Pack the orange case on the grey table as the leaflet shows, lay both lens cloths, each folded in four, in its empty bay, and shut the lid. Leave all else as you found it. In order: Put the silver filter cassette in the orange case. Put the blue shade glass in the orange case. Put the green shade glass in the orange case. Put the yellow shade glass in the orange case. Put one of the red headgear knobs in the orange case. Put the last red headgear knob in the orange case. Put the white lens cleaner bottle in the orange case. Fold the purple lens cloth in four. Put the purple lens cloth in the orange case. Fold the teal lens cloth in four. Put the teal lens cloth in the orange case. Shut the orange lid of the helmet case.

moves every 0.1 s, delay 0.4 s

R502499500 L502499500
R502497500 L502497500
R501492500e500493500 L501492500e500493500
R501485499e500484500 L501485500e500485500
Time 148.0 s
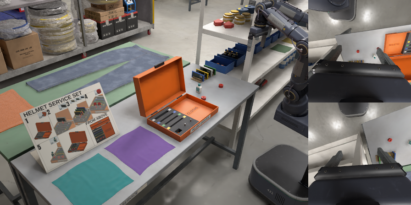C533 R679667701500600500419500442110e748637678 L645659634500600500419500442110e690631578

R502479499e500479500 L502479499e500479500
R502474500e498480501 L502474499e499479501
R501472500e497481501 L502472500e499478502
R501477500e498480500 L501477500e499479501
R502478500e499479500 L501477500e500479501
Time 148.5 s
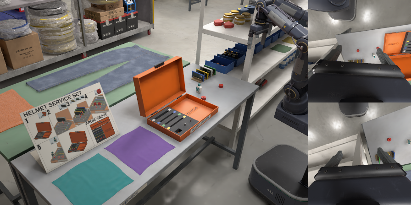C533 R679661701500600500419500442110e747632678 L646653634500600500419500442110e690626578

R502478499e500480500 L502478500e500480500
R502478500e500479500 L502478500e500479500
R501479500e500479500 L502479499e500479500
R501480500e500479500 L502479499e501479499
R502480500e501478500 L502479500e500479499
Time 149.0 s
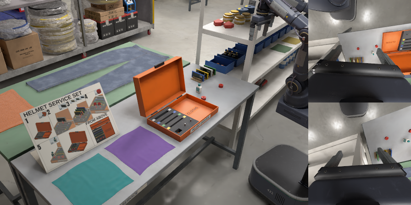C533 R679649701500600500419500442110e746623678 L645641634500600500419500442110e690616579

R502480499e502478500 L502480500e500479500
R502482499e503477499 L502483500e501479499
R502489500e503482499 L502489499e502484498
hold
hold
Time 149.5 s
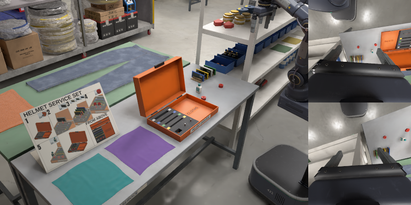C533 R679637701500600500419500442110e747609678 L645629634500600500419500442110e690603578

hold
hold
L502498500
B500502500
B499512502
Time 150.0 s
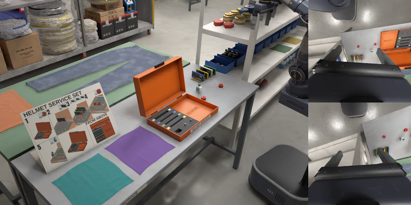C533 R679634701500600500419500442110e748605678 L645627634500600500419500442110e690598578

B497526506
B496540509
R497499495 B495551511
B495556511
B494557511
B495554511
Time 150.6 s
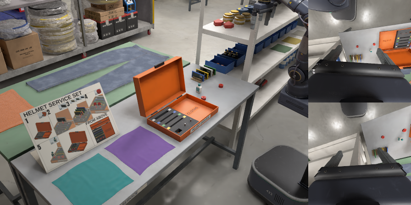C533 R673634696500600500419500441110e739605671 L641626629500600500419500441110e683599570

B496545510
B497533507
B498517504
B500508502
B502509502
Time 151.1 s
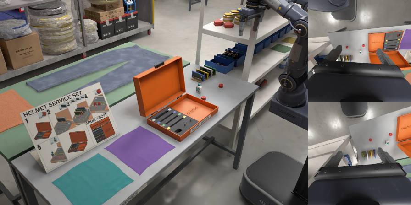C533 R647634672500600500422500437110e716605651 L618626604500600500422500438110e664599548

B504517504
B505527506
B507537508
B508543509
B510550511
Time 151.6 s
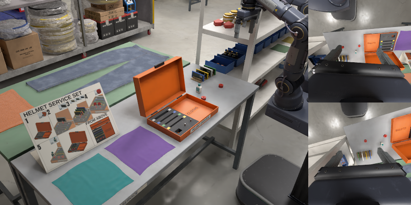C533 R641634667500600500423500436110e709605647 L612626598500600500423500437110e658599543

B511557513
B511561514
L500500498 B511564514
B512567515
B513569515
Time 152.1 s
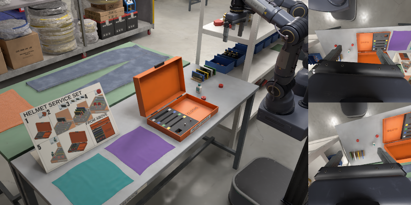C533 R617634652500600500425500434110e684605634 L591626582500600500425500434110e638599528

B513569515
B512566515
B512564515
B511561514
B511557512
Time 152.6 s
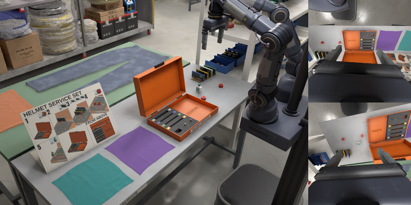C533 R586634630500600500429500430110e657605617 L563626559500600500428500430110e615599510

B509550511
B508542510
B507535508
B505526506
B503517504
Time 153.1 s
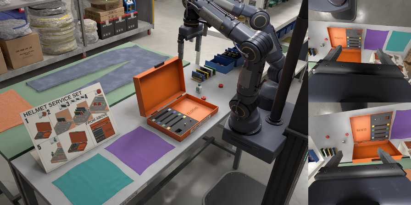C533 R554634606500600500432500426110e626605597 L535626534500600500432500427110e590599487

B502508502
hold
hold
hold
hold
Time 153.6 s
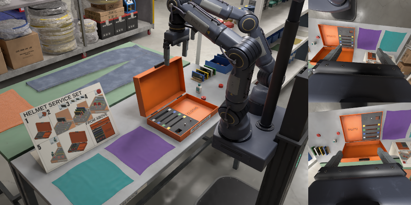C533 R538634593501600500434500425110e611605586 L521626520500600500434500425110e578599476

hold
hold
hold
R506504509500500501495 L499507497500499500500
R511509519501500501484 L495517492500498501500
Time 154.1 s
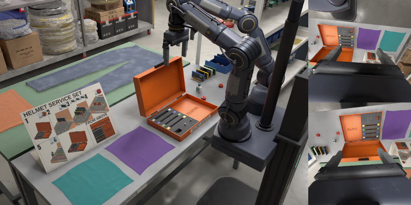C533 R538634593500600500434500424110e610605586 L521626520500600500434500425110e577599475

R517516531501501501500 L491529488501497501500
R520522538502501502473 L489538485501497502500
R522525542 L487543484501496502500
R523525541502500502489 L487544483501496502500
R523526542502501502500 L486545483501496502500
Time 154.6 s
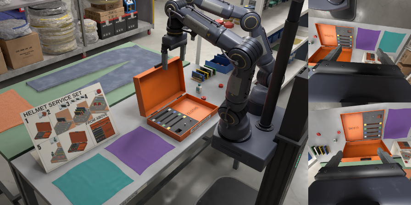C533 R542638600499600501434500425094e617602589 L518634517500600501436500423110e580599474

R523527543502501502490 L487545483501496502500
R522526542502501502500 L487544483501496502500
R522526543502501502492 L486545482501496502500
R523526543502501502500 L486545482501496502500
R522526542502500502493 L486544483501496502500
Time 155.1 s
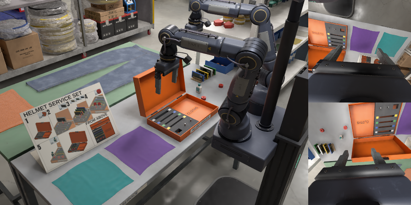C533 R551651621496600504433500426064e628598596 L511656509497600502441500419110e583599473

R523526542502500502500 L486545483501496502500
R522526542502501502495 L486544483501496502500
R522526543502501502500 L486544483500496502500
R522525542502501502496 L487542484500496502500
R522525541502501502500 L490534486501497502500
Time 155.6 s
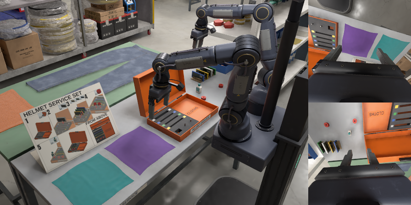C533 R562666644493600507433500426046e635598603 L503680500495600504448500415110e579598477

R522526541502501502500 L492525489501498502500
R522526541502500502500 L496513494
R522526542502500502500
R522526542502501502500e493511519
R522526542503501502500e492513520
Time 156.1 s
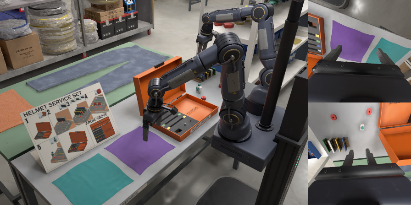C533 R573681667490599510431500427037e637600611 L496702491492600505453500412110e566598484

R522526542503501502500
R522526542502501502500
R522526542502501502500 L501499500
R522526542502501502500
R520525539502500502500
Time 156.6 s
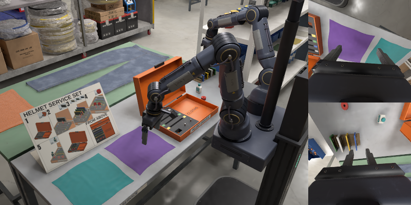C533 R584695690486598513431500428037e634606621 L496705491491599505454500411110e563599485

R518526535502500502500
R512525524
R506521512501501501500
R502513504
hold
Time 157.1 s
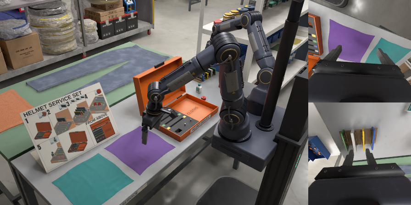C533 R596711714483597516430500429037e633620639 L496705491491599505454500411110e563599485

hold
hold
hold
hold
hold
hold
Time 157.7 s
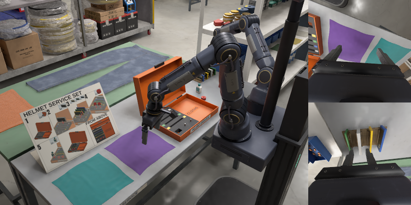C533 R597717717482597517429500429037e633624642 L496705491491599505454500411110e563599485

R501498499
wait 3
R498509501500499500500
R496520503
R495528505
R494531505
R495528505 L501499499
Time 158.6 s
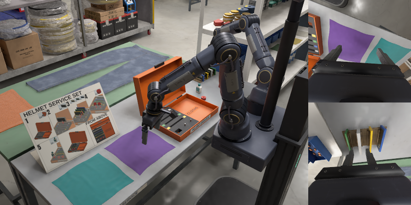C533 R597717717482597517429500429037e633623642 L496705491491599505454500411110e563599485

R496522503
R498511502
hold
hold
R501499499500500500463
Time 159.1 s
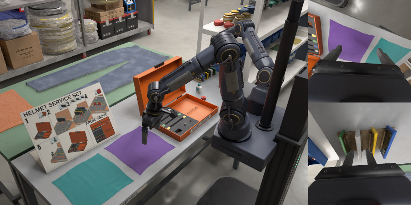C533 R594733720482597517430500429037e629634649 L496704491491599505454500411110e563599485

R501499499
hold
hold
hold
hold
hold
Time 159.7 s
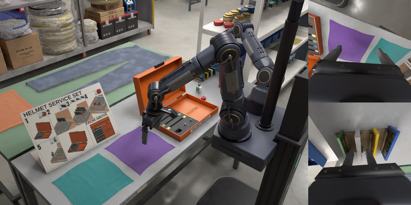C533 R594734720482597517430500429033e628634649 L496704491491599505454500411110e564599485

hold
R501486499
R501472499
R500457496501499500500
R498450489501497500500
R495459472500492500500
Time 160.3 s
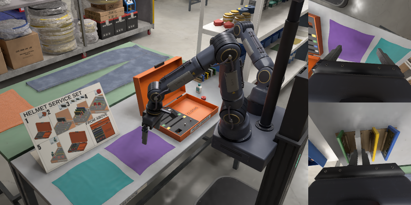C533 R594734720482597517430500429012e628634649 L496704491491599505454500411110e563599485

R491475456499488500500
R489490448500486500500
R488497444500485500500
R489501443499484500500
R488501442499484500500e506482478
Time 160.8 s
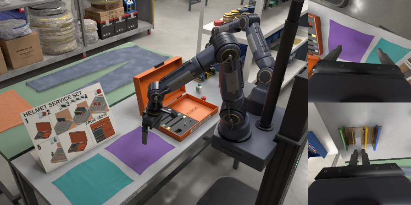C533 R592713709480597516438500422012e634619638 L496704491491599505454500411110e564599485

R487500444500484500500
R485500443500484499500
R483501445499484499500
R478501445499484500500
R476501447500484500500
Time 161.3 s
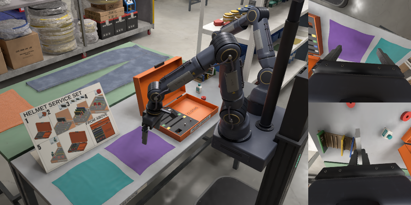C533 R585713679477597510463500407012e638607626 L496704491491599505454500411110e563599485

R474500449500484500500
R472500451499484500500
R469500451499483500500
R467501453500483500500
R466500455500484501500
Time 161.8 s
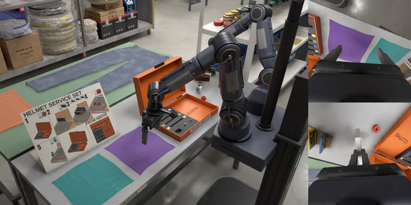C533 R575713653476597503489501401012e638604619 L496704491491599505454500411110e563599485

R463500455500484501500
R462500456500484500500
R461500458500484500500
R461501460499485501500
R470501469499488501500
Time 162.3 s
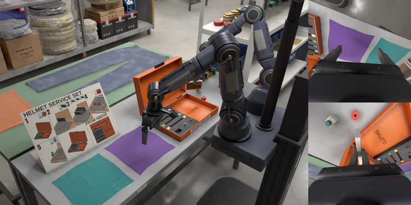C533 R557714628476597496519500402012e629604615 L496704491491599505454500411110e563599485

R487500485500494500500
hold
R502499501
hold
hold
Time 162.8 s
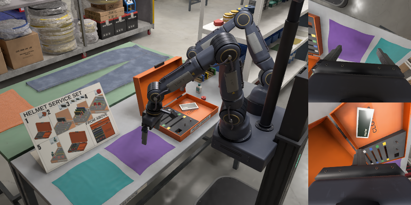C533 R539715608478597489544500410000e614609611 L495705490491599505454500411110e563599485

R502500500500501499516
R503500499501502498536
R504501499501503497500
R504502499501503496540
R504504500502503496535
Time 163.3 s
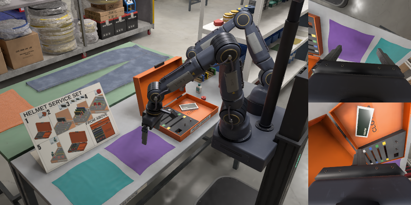C533 R539715608479597490543500410000e613609611 L496705490491599505454500411110e563599485

R504504499502504496540
R504504498502505496500
R505506499502505495520
R506507499502505494500
R506508498502506494500
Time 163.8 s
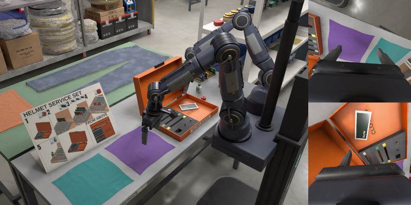C533 R540716607485599494538500407064e611610607 L495705490491599505454500411110e563599485

R505510498502506494500
R506513498502506493500
R505517499501504495500
R503519500501502498500
R502513500
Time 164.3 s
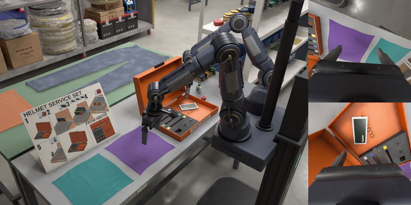C533 R542721606496600498528500404084e605612603 L496705490491599505454500411110e563599485

hold
hold
R501499500
hold
hold
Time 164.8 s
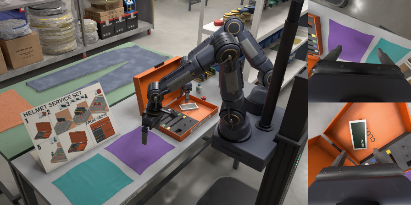C533 R543728606500600500524500403084e600615601 L495705490491599505454500411110e563599485

hold
hold
R502500501
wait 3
R501510500500500500495
R501522500500500500490
R501531500
R501533500
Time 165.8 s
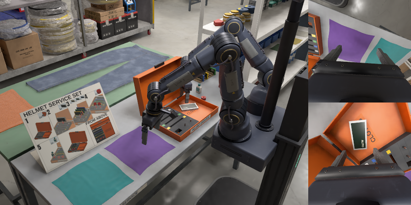C533 R543728606500600500524500403084e600615601 L496705490491599505454500411110e563599485

R502528500
R501519501
R501509500
hold
hold
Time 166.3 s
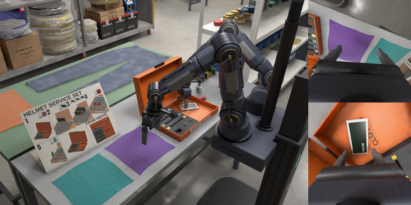C533 R543742606501600500524500403074e593623602 L495705490491599505454500411110e563599485

R501499500500500501460
R501499500500500501460
R502499501500500500460
hold
R501499500500500500460
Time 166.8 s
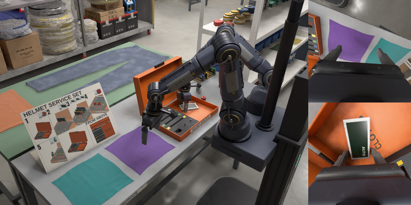C533 R543746606500600500524500403074e591625603 L496705490491599505454500411110e564599485

R501499500500500500490
R501499500500500500490
R501499500500500500490
hold
hold
